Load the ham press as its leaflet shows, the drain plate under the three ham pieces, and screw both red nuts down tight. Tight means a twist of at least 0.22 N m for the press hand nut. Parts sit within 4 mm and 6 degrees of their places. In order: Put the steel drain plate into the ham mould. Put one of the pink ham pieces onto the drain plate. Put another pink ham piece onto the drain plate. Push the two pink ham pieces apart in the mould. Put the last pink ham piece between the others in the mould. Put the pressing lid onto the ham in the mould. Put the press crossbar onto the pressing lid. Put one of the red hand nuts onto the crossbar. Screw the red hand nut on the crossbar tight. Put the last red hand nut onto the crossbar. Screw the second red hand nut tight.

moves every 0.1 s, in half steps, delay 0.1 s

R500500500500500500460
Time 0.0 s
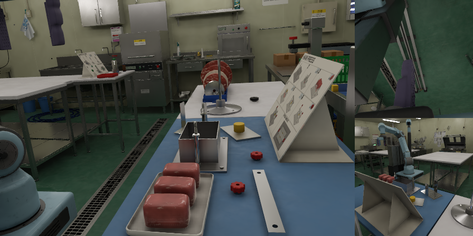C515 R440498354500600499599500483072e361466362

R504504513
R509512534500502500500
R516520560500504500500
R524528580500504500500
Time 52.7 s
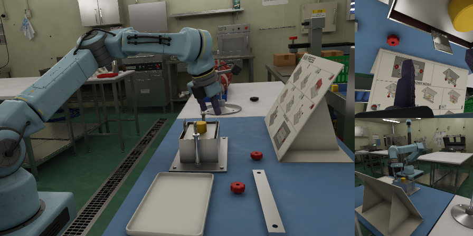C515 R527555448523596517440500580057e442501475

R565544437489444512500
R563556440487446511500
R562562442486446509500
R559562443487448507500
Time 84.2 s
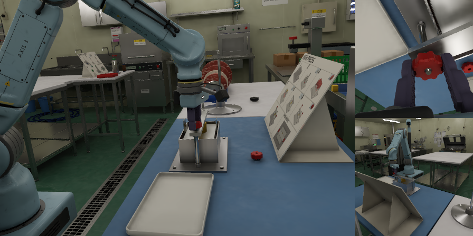C515 R504559436500600500558500581031e436465422

R492500511500606500500
R495500513500606500500
R497500514500604500500
R502500514500606500500
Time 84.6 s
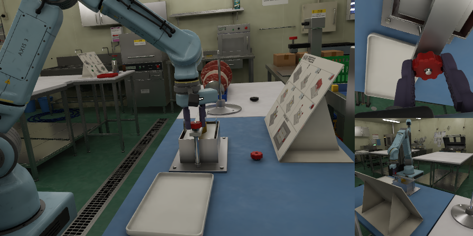C515 R503559439500600500599500514031e434466428

R504500513500606500500
R507500513501604498500
R508500511500604500500
R511500508500606500500
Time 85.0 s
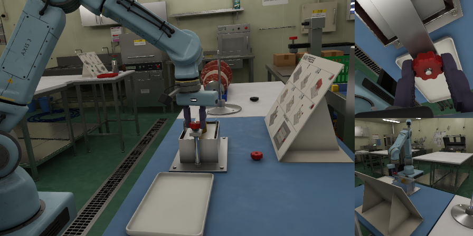C515 R503559441500600500579500439031e433467435

R512500506500606500500e502516544
R513500505500606500500
R515500501500606500500
R514500498500606500500
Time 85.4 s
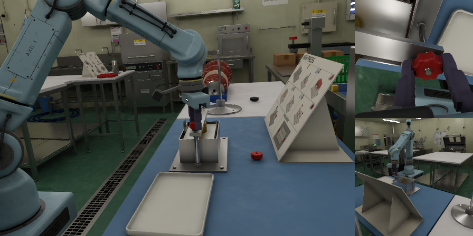C515 R506559443500600500510500401031e434471444

R513500496500606500500
R513500493500604500500
R510500489500604500500
R508502489500606500500e506532546
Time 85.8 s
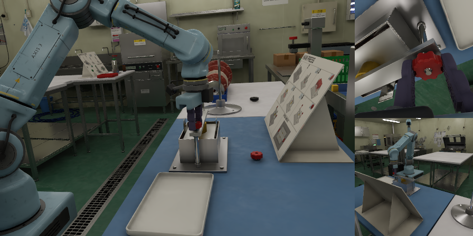C515 R509560442499600500435500424031e435476453

R506502488500606500500e506534548
R503502486500606500500e506534544
R501502485500604500500e506536544
R498502486500604500500
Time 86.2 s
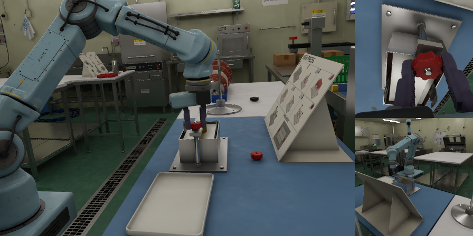C515 R510560439499600500400499495031e437484463

R496502487500606500500
R493502487499606502500
R489502490499606502500
R489502492499604502500
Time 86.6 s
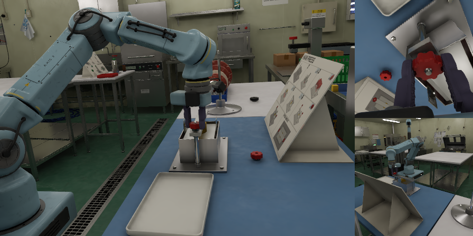C515 R509560436499600500427499568031e438493472

R488502494499606502500
R486502497500606500500
R485502499500604500500e509564539
R488502501500586500500
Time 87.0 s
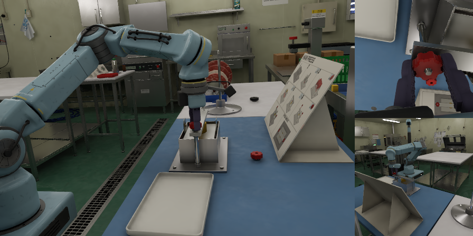C515 R506560435499600500500500600031e439506481

R492502503500562500500
R495502502500534500500
R497502501500512500500
hold
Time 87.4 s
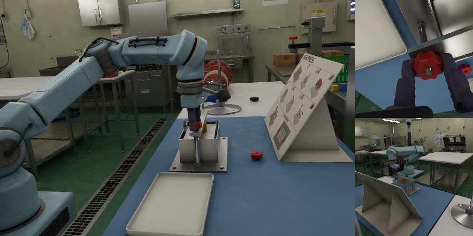C515 R505560435500600500538500592031e440511484

R500502500
R500502500500498500514
hold
hold
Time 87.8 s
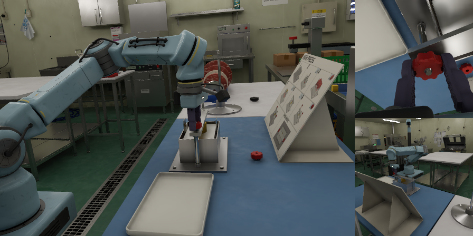C515 R505560435500600500538500592038e440511484

hold
R500500500
R498500495500494500500
R499498488500482500500
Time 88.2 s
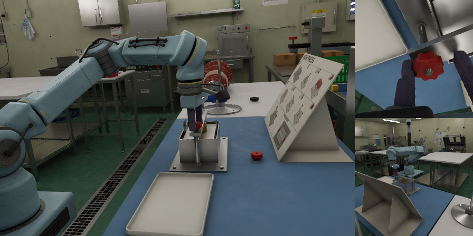C515 R505560435500600500538500593045e440511484

R506498489500448500500
R514500494500414500500
R520500501500398500500
R521498504500394500500
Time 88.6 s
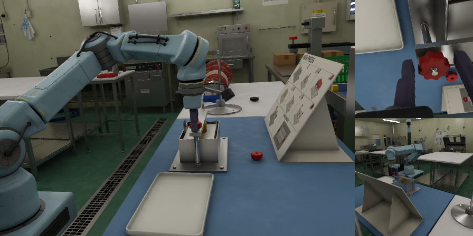C515 R507560433499600500491500600045e439501477

R517498507500396500500
R515498510500396500500
R515500515500394500500e497460462
R511500514500398500500
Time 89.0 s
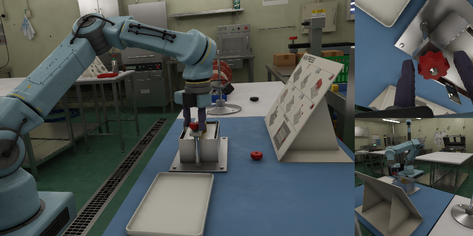C515 R510560435499600500421499562045e439490468

R507500517500396500500
R504498518500396500500
R501498521500396500500
R496500521500396500500
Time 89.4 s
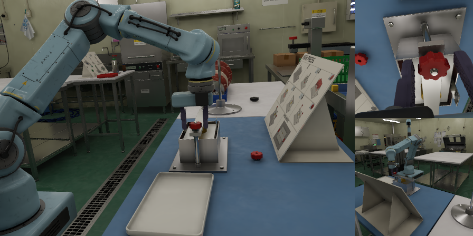C515 R512560439499600500401499487045e437482459

R491500518500396500500
R488500514500396500500
R485498512500396500500
R484498510500396500500e488476467
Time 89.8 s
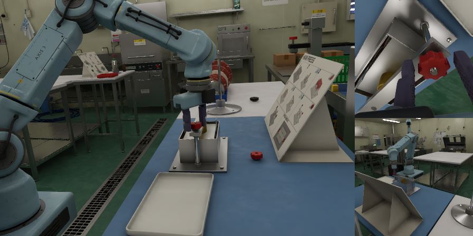C515 R510560443500600500440500420045e435475450

R483500507500396500500
R480500503500396500500
R480500499500396500500
R482500495500394500500
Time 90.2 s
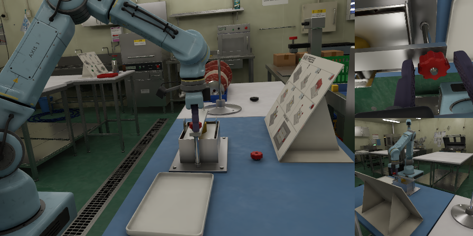C515 R506560444500600500516500401045e433470442

R484500492500396500500
R483500489501396498500
R487500486501396498500
R491498482500396500500
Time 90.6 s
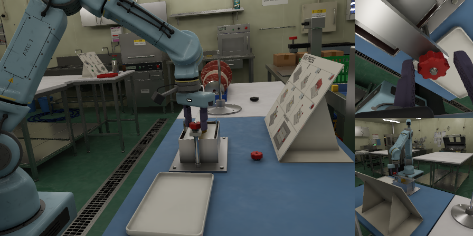C515 R502560442500600500583500444045e432466433

R494500481500398500500
R497500480500396500500
R501500480500396500500
R506500480500396500500
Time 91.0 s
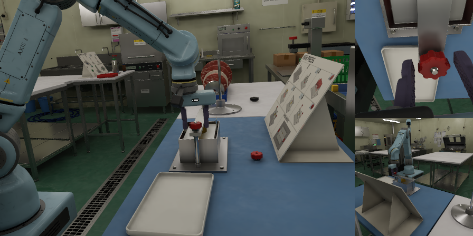C515 R501559438500600500598500519045e433465425

R509500482500396500500
R514500487500398500500
R513500496500416500500
R512500502500438500477
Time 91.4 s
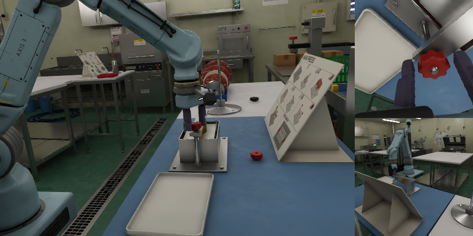C515 R503559435500600500557500582045e436465419

R509500505500466500500
hold
hold
R500500500500500500500
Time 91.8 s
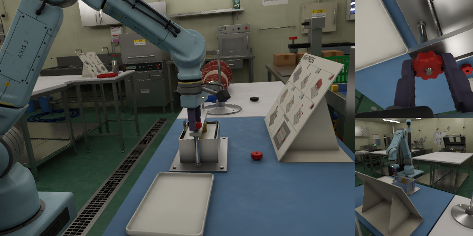C515 R505559435500600500538500593031e437466419

hold
hold
hold
R494500503500544500500
R490500506500588500500
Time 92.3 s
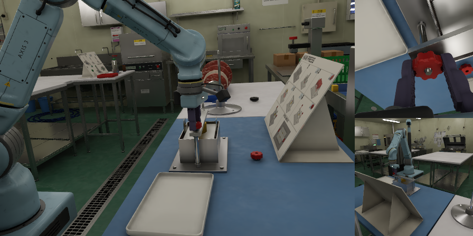C515 R505559436500600500541500591031e437466420

R490500511501604498500
R492500511501604498500e487498534
R495500513501604498500
R497500514501604498500
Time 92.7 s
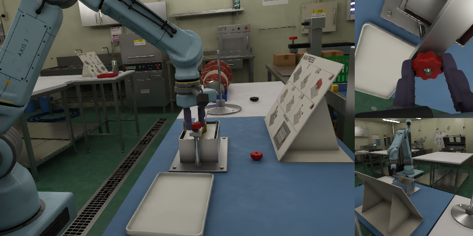C515 R503559438500600500593500536031e434465426

R502500514501604498500
R504500513501604498500
R507500513501604498500
R508500511500604500500
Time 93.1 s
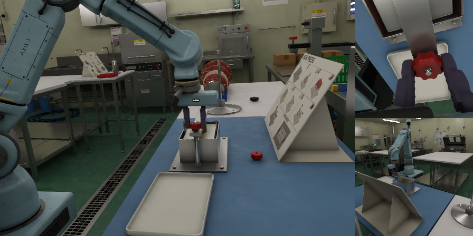C515 R503560441500600500591500458031e433467433

R511500510500602500500
R512500506500602500500
R513500505500604500500
R514500503500604500500e503520547
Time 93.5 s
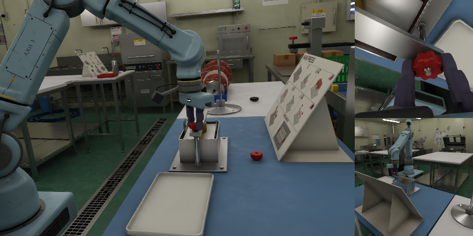C515 R505560443500600500535500406031e434470441

R514500498500604500500
R513500496500604500500
R513502493500604500500
R511502492500604500500
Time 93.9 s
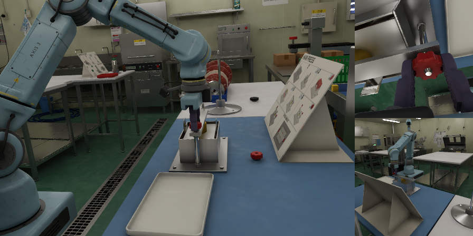C515 R508560442500600500457500410031e435475451

R510502489500602500500
R506502488500602500500
R505502487500604500500
R503502486500602500500e506538544
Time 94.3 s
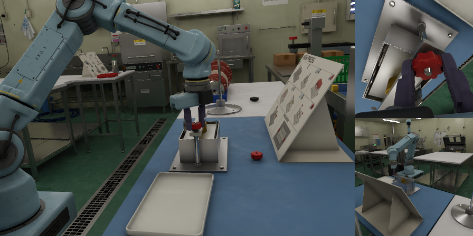C515 R510560440500600500406500467031e436481459

R498502486500602500500e507540547
R496502487500604500500
R493502487500604500500
R490502488500604500500
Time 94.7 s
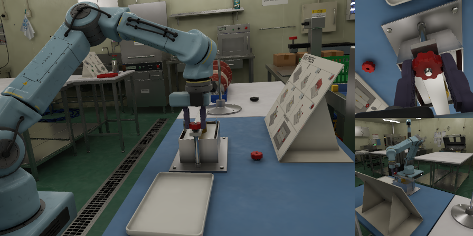C515 R510560437500600500410500544031e437489469

R489502490500604500500
R489502492500604500500
R487502495500602500500e507558542
R486502497502602501500e508562540
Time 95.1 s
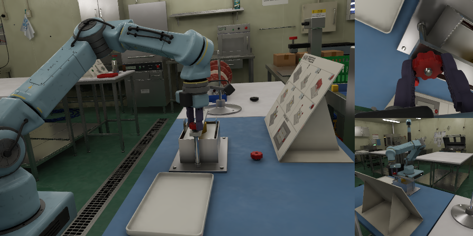C515 R508560435499600500469500595031e438501478

R486502502502602501500e507560535
R487502504500604500500
R487502507500604500500
R489502508500600500500
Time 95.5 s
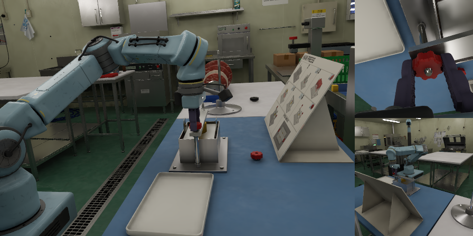C515 R505560435499600500546500589031e440514485

R492502507500584500500
R495502506500562500500
R497502505500536500500
R499502502502516501500
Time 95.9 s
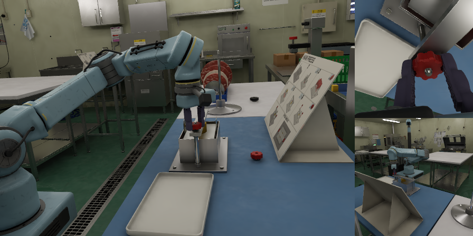C515 R503560437500600500585500553031e441522488

hold
hold
R500502500500504500511
hold
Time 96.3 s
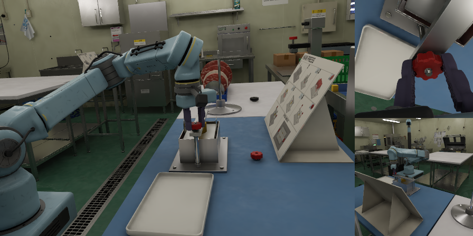C515 R503560437499600500586500551031e441522488

hold
hold
hold
hold
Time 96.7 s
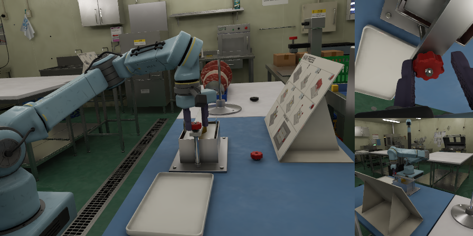C515 R503560437499600500587500550042e441522488

R498486499
R495468497500498500515
R499448497500482500500
R512442502500464500500
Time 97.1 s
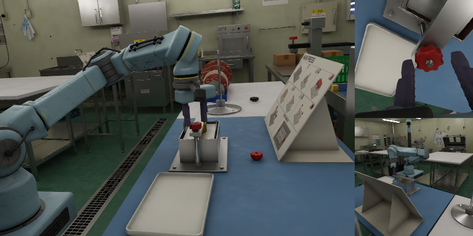C515 R503554437499600500584500554048e440516486

R537454510500438500500
R563476517500418500500
R581492522500410500500
R585498524500410500500
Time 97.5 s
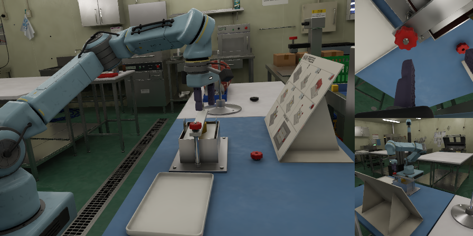C515 R515547440499600500541500591057e443505477

R584504526501410498500
R582514525501408498500
R578526523500408500500
R571538519500410500500e554522456
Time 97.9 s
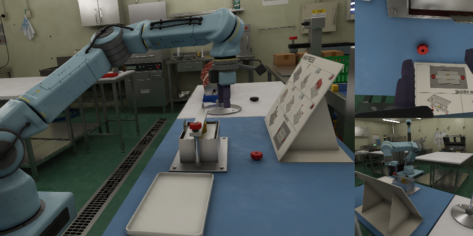C515 R533550445499600500473500596057e454503465

R563554517501410498500e552532466
R557566516501408498500
R553572514500410500500
R552574513500410500500
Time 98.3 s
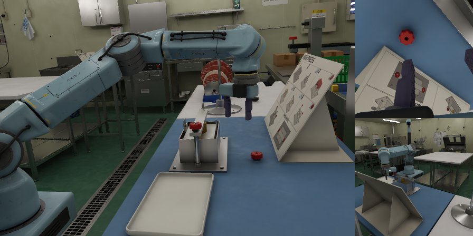C515 R546563449499600500417500556057e465511457

R547570513500416500500
R543562513500424500500
R531546509500444500500
R521530507503462499500
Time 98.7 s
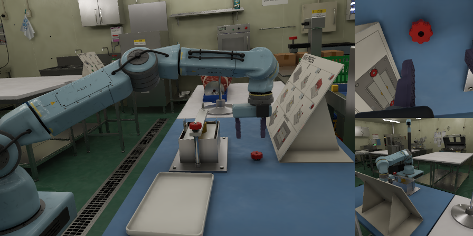C515 R555577452499600499400499504057e474521450

R510514503503482499500
R503504499500496500500
hold
hold
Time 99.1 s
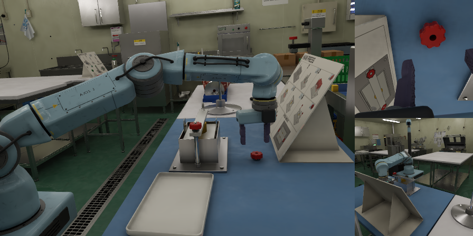C515 R556579452499600500400499495057e475523449

R497514489500500500488
R492528480
R491536482
R493536487
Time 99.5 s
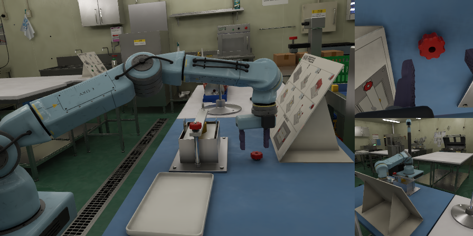C515 R555584449499600500400499495057e474522450

R492530494
R492522498
hold
R498504499
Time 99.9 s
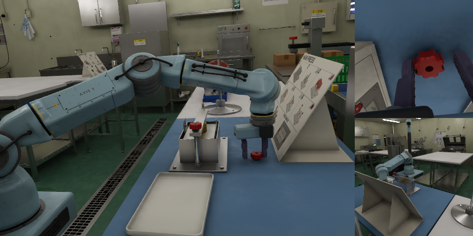C515 R553589448499600500400499495045e474523452

hold
R500500500500500500477
hold
hold
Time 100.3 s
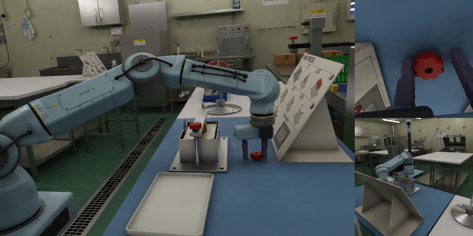C515 R553589448499600500400499495033e473523452

hold
hold
hold
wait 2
R499478502500496500500
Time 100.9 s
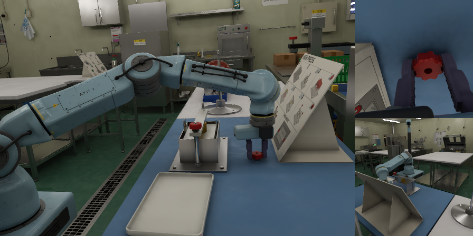C515 R553589448499600500400499495031e473523452

R495458504500486500500
R486456513500456500500
R479466523500426500500e479462510
R476466528500410500500
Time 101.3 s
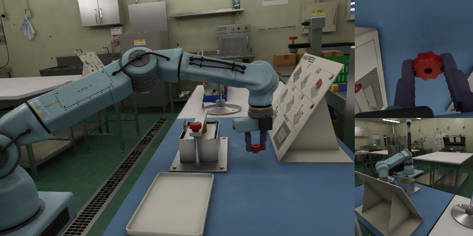C515 R551581450499600500404500472031e470516452

R474464529500404500500
R472466528500404500500
R473466531498402499500
R474466529498402499500
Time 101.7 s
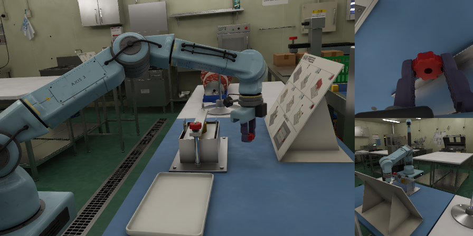C515 R546574457500600501448500415031e465505452

R474464529500402500500
R472464528499402502500
R473464531500402500500
R474466529500402500500
